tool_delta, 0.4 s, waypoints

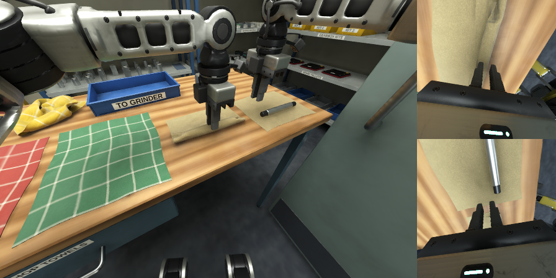R 157 203 422, 0 100 0, 46 0 -89, 15. L 12 235 319, 0 100 0, 45 0 -89, 15. Base. Head -3 43. Camera 1119, 0 68 73, 100 0 0

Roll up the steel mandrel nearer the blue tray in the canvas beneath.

R500500500 L500485502500500500500 B500500500 E501500
